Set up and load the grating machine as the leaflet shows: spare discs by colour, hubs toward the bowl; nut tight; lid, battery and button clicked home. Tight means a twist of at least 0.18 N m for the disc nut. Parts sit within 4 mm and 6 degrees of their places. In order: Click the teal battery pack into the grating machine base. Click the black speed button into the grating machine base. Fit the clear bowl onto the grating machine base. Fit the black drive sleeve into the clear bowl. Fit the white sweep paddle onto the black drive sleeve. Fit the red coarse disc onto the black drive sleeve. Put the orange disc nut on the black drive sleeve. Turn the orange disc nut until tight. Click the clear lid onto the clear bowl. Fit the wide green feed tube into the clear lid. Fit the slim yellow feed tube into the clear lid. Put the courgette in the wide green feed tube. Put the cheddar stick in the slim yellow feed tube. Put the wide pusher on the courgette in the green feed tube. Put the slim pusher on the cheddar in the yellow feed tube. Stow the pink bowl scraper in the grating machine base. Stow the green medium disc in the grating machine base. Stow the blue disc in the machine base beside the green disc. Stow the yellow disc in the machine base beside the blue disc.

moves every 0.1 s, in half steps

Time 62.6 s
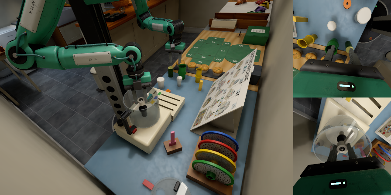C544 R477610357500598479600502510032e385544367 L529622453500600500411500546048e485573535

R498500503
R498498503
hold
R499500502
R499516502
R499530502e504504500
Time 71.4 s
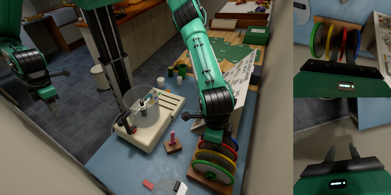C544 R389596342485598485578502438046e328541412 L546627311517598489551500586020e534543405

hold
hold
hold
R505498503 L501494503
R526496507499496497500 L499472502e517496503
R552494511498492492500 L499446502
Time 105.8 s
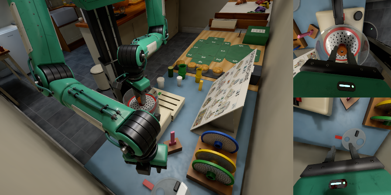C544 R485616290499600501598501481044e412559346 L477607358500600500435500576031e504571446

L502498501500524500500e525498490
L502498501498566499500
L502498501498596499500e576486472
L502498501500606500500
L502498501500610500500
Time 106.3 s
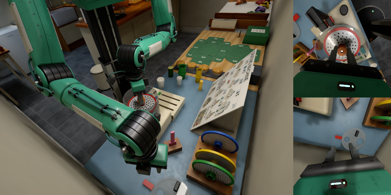C544 R485616290499600501598501481044e412559346 L477607359500600500488500599031e517569441

L503498499500610500500e574472464
L503498499498610499500
L503498499498608499500
L503498499498608499500
L503498499500610500500e560460457
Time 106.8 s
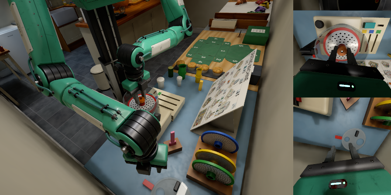C544 R485616290499600501598501481044e412559346 L477607359500600500576500565031e533561433

L502498497500610500500
L502498497500610500500
L501498498497608501500
L501498498497608501500e542452458
L499498497498610499500
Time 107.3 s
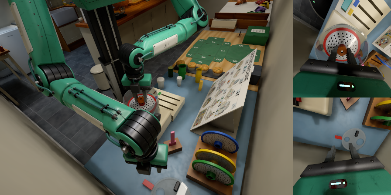C544 R485616290499600501598501481044e412559346 L478607359500600500596500473030e545551422

L499498497500610500500
L498498499500610500500
L500498500500608500500
L500498500499610502500
L500498500499610502500
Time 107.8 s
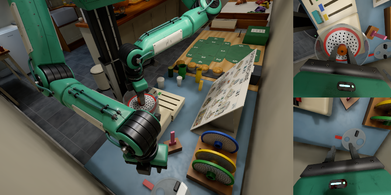C544 R485616290499600501598501481044e412559346 L478607358500600500531500405030e552539413

L500498500499610502500e517448461
L500496500500608500500
L500496500498608499500
L499496502498610499500
L499496502500610500500
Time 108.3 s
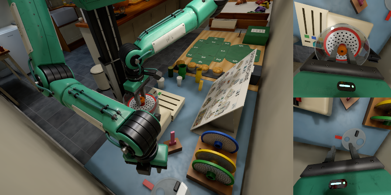C544 R485616290499600501598501481044e412559346 L478607358500600500438500421030e555527404

L501496503500610500500
L501496503500608500500
L501496503500608500500
L501496503500608500500e497452470
L501496503500608500500
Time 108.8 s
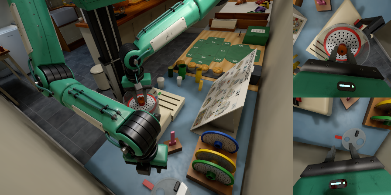C544 R485616290499600501598501481044e412559346 L477607358500600500400500508030e554516396

L502496501500608500500
L502496501500608500500
L502496501500584500500
L503496502500542500500
hold
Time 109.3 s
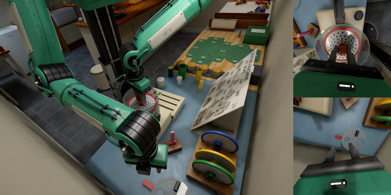C544 R485616290499600501598501481044e412559346 L477608358500600500434500576030e552508391

hold
L503496502500500500512
hold
hold
hold
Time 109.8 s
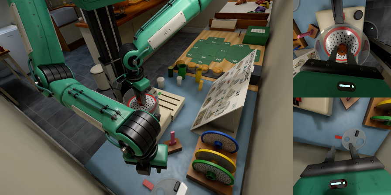C544 R485616290499600501598501481044e412559346 L477608358500600500435500576030e552508391

hold
hold
hold
hold
L498498503500492500500
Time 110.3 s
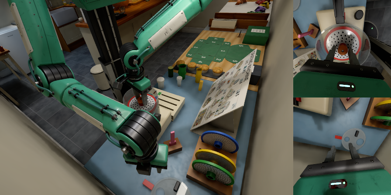C544 R485616290499600501598501482044e412559346 L478607358500600500435500576042e553508391

L498498503500456500500
L501500503500416500500
L501500503500396500500
L501498503498394499500
L500498504498392499500e507534523
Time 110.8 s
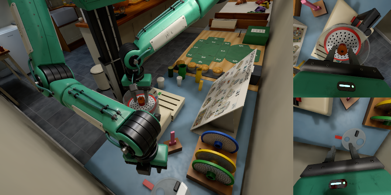C544 R485616290499600501598501481044e412559346 L478607358500600500400500507042e554515396

L501498503498392499500
L499498502498392499500
L499500502500392500500
L501500503500392500500
L501498503498392499500
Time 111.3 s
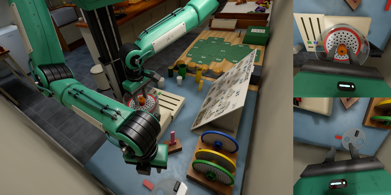C544 R485616290499600501598501481044e412559346 L478607358500600500439500421042e555526403

L500498504498394499500
L498498503500392500500
L499500502500392500500
L499500502498392499500e488538530
L501498503498394499500
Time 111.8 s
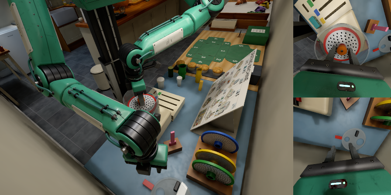C544 R485616290499600501598501481044e412559346 L478607358500600500532500405042e553538412

L501498503500400500500
L501500503500436500500
hold
hold
hold
L501498503500500500486
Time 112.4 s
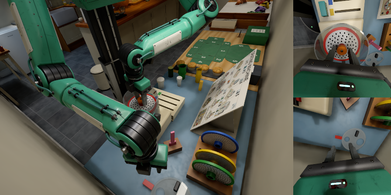C544 R485616290499600501598501481044e412559346 L478607358500600500565500424042e550543416

hold
hold
L502498501500500500496
hold
hold
L502498501498524499500
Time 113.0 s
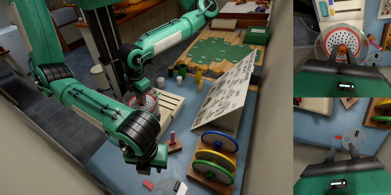C544 R485616290499600501598501481044e412559346 L478607358500600500565501424030e550543416

L502498501498568499500
L502498501500600500500
L502498501500612500500
L502498501500612500500
L502498501500612500500e513446461
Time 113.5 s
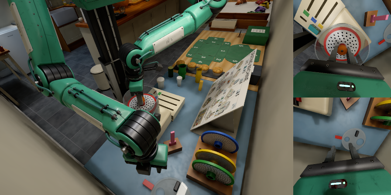C544 R485616290499600501598501481044e412559346 L477607358500600500490500401030e554534409

L502498501500614500500
L502498501500614500500
L502498501498612499500
L502498501497612501500
L501498503500614500500
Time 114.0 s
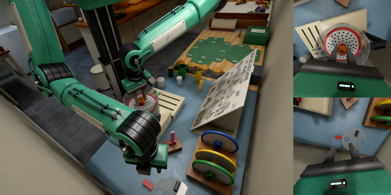C544 R485616290499600501598501481044e412559346 L478607358500600500410500456029e555522400

L501498503500614500500
L501498503500590500500
L501496503500548500500
hold
hold
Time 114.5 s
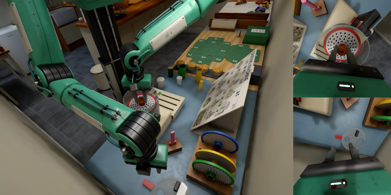C544 R485616290499600501598501481044e412559346 L477607358500600500401500515031e554515396

L502496504500530500500
L502496504500552500500e496474483
L502498504500542500500
hold
hold
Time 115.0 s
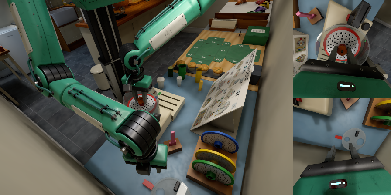C544 R485616290499600501598501481044e412559346 L477607358499600500408499539031e554512394

L502498504498502499504
hold
hold
L502498504501502498515
hold
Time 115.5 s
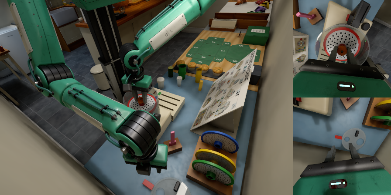C544 R485616290499600501598501481044e412559346 L477607358500600500408500539039e554512394

L502498504500500500500
hold
L500494504
R503504502497492501500 L499476506
R509510501494482501500 L504456509
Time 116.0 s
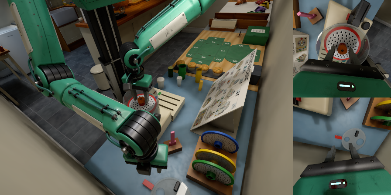C544 R485617290499600500599501484044e412559346 L478606359500600500408500540046e554511394

R517516499493474500500 L517448515
R521520496493468500506 L532450524
R524522496493464500500 L553460540
R521522496491464499500 L567474551
R521524496491464499500 L572486554
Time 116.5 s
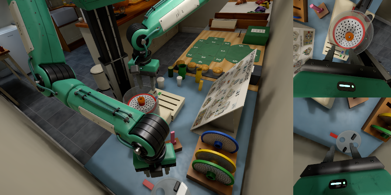C544 R490623288500600494599501512050e414557345 L488595366500600500408500539046e567503399

R521524496492464497500 L565494552500502500500
R524522496492464497500e513490487 L550498540
R522522495490464496500e512490488 L533500527
R522524495491464495500e512492491 L516500512
R521524496493464496500 L504500505
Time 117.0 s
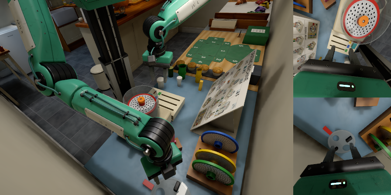C544 R496630287505599487590501544050e416556343 L500594374500600500408500540046e577500409

R521524496493464496500
R523522498494464494500
R523524498494464494500
R523524498494466494500
R522526499494466494500
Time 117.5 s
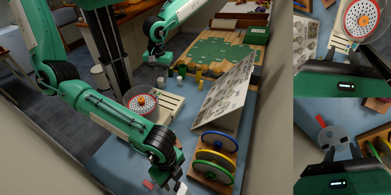C544 R502637285514598485571500571050e420554342 L500594374500600500408500540046e577500409

R520524498494468494500
R514520499496476495500
R509516501498484496500
hold
R502500501498498499500
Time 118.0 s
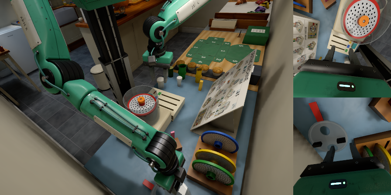C544 R506642285520597486556500583050e423553341 L500594374500600500408500540046e577500409

hold
hold
R496520502
R497542501
R497548501 L501498503
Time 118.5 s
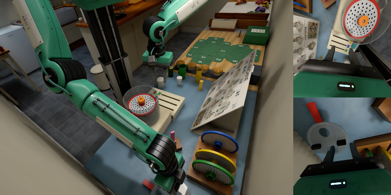C544 R506647284520597486556501583050e427553342 L500594374500600500408500540046e577500409

R499536502
R498520503
R498504503
hold
R496496502500500500460
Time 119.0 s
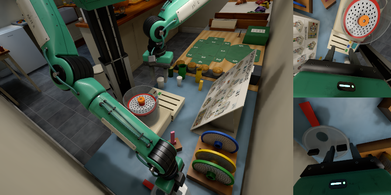C544 R506652284521597486556501583050e432552343 L500594374500600500408500540046e577500409

R499496502500500500460
R499496502500500500461
hold
R499494502
R499478502
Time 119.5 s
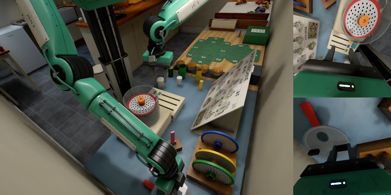C544 R506652284521597486556500583033e432552343 L500594374500600500408500540046e577500409

R498464503
R496460502
R498468503
R499480502
R501490503
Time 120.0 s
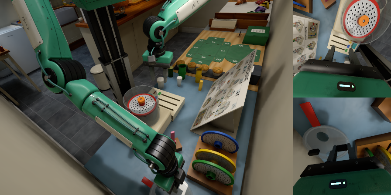C544 R505645284521597486556500583033e425553342 L500594374500600500408500540046e577500409

hold
hold
hold
Re515500507
Re520506517
Re523510524
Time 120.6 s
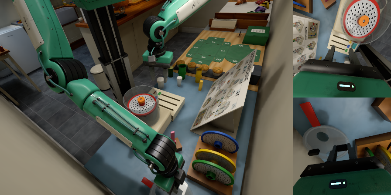C544 R506645284521597486556500583033e426554344 L500594374500600500408500540046e577500409

R501498503e524510526
Re525508525
R499496502e522506521
R496498502e517500511
Re511496502
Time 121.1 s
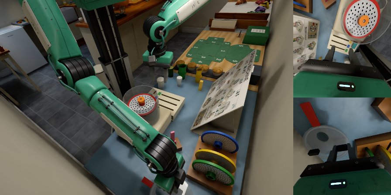C544 R506645284521597486555500583033e430557350 L500594374500600500408500540046e577500409

hold
hold
hold
R495472511500496500500 L498498527
R489448521500490500500 L496498556
R480432540500480500500 L492500585
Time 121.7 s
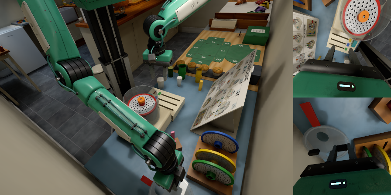C544 R505640286521597487553500585033e425559352 L500594379500600500408500540046e578500411

R474426557500470500500 L492500601498498499500
R471424567500464500500 L493498606
R470424568500462500500 L494498597
R470426568500462500500 L496500575
R469426570500462500500 L496500549
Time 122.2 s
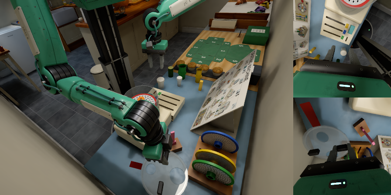C544 R498620302524597493525501597033e406565356 L498594404500600499408500539046e583505419

R467426569502462501500 L496500526
R468426567502462501500 L498500511
R469426570502462501500
R469426570500464500500 L499498502
R467430569500464500500
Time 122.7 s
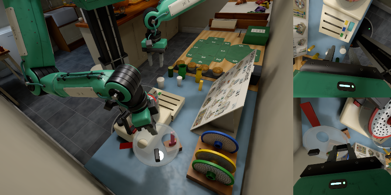C544 R490601320525597501491501600033e392564355 L498594407500600499408500539046e583506420

R467436569502462501500
R469454570502462501500
R468472567500462500500
R467488569500462500500
R467494569500462500500
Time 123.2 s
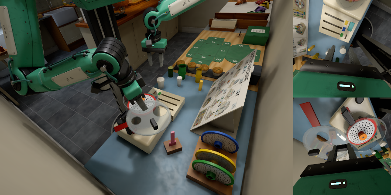C544 R481591337522597510458500591033e382561354 L498594407500600499408500540046e583506420

R467498569500464500500
R467498569500464500500
R467498569502464501500
R468498567502464501500e476496504
R468500563500464500500e478496505
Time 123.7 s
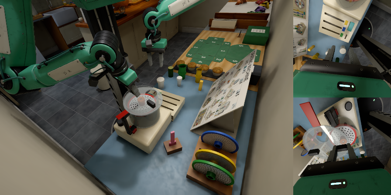C544 R473591355517597517431499572033e373560355 L498594407500600499408500540046e583506420

R470502559500468500500
R477504545500476500500
R484504530500484500500
R492502516500492500500
hold
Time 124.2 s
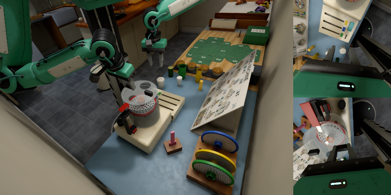C544 R467592365513597520418499557033e370559355 L498594407500600499408500540046e583506420

hold
hold
R498510503
R496520502
R496522502
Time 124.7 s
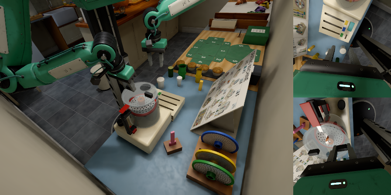C544 R467595365513597521418499557033e369559356 L498594407500600499408500540046e583506420

R499516502499498497500
R499518502
R499520502
R499514502
hold
hold
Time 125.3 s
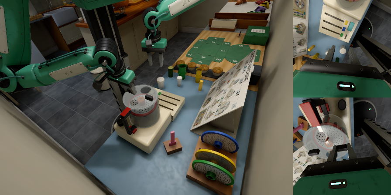C544 R467599365514597521418500557033e368559357 L498594407500600499408500540046e583506420

R499510502
R499514502
R499520502
R499526502
R499530502
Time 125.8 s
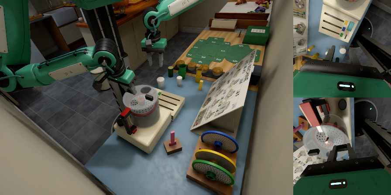C544 R467599365515597520417501557033e367558357 L497594407500600499408500540046e583506420

R499534502
R499536502
R499538502
hold
R499540502499502502500
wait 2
R499522502
R499508502
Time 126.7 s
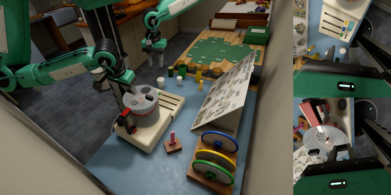C544 R467599365514597521417500556033e368559356 L498594407500600499408500540046e583506420

R499500502
R499496502e503504507
R498494503
hold
hold
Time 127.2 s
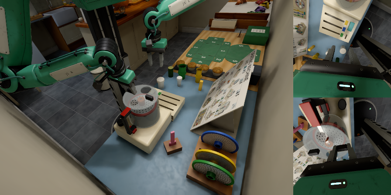C544 R467599365514597521418500557033e368559357 L498594407500600499408500539046e583506420

hold
R497500501
R497502501
hold
R499500502499500502517
hold
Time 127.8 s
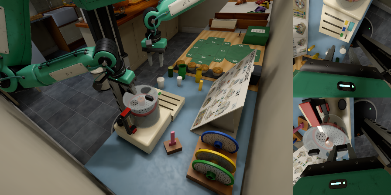C544 R467599365514597521418500557044e368559357 L498594407500600499408500540046e583506420

hold
hold
R499496502 L502500504
R499476502 L515508518503492499500
R499454502 L529518537506484499500
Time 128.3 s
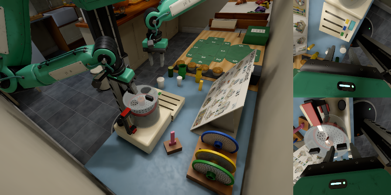C544 R467596365514597521418500557050e368559357 L500595409500600501407500536046e584506422

R501450503 L545530556508474498500
R501458503 L556536565509468496524e535518588
R501476503 L561540573512466496500e536522605
L560540575513464498500e533526626
L560540575513464498500e528516623
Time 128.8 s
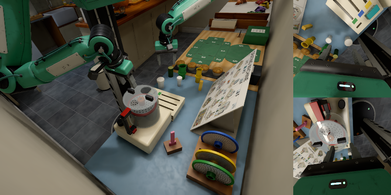C544 R467589365514597520418500557050e370558354 L515605427500599511400500507070e593511446

L561540573513464498500
L557540571512464500500e516496607
L557540571512464503500e510496614
R497498501 L558540573512464503500e505488602
L557538571511466502500
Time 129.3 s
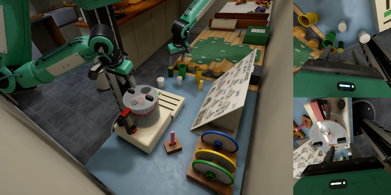C544 R467589365514597521418500557050e370558354 L531616445493597522403499474070e596510475

L552538568511468502500
L548534560510470504500
L537526546510476504500
L525516532506484501500
L511506516502492501500
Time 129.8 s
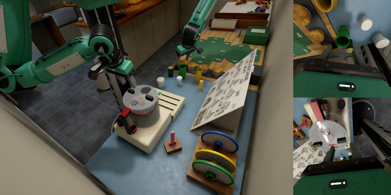C544 R467589365514597520418500557050e370558354 L541624458486595527411500454070e596506489

hold
hold
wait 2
L497500501
R497500501 L496500500
hold
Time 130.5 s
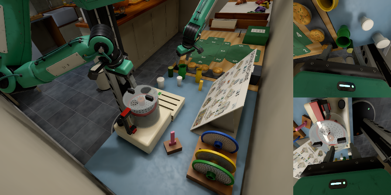C544 R467589365514597520418500557050e370558354 L541624458485595527411499454070e596506489

hold
hold
L497516498
L498534496
L498546499
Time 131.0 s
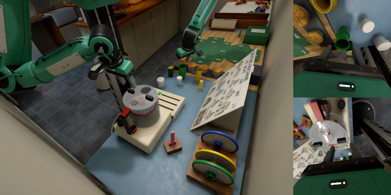C544 R467589365514597520418500557050e370558354 L541629458485595527411499454070e596508487

L500548500
L497540501
L498526499
L497512501
hold
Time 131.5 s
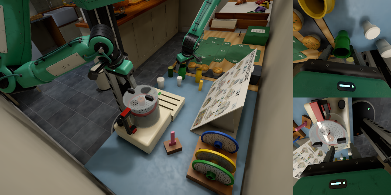C544 R467589365514597520418500557050e370558354 L541636457485595527411499454070e594514483

L499500502
L500498500501500498460
L500498500500500500460
L498498499500500500460
L497498501500500500490
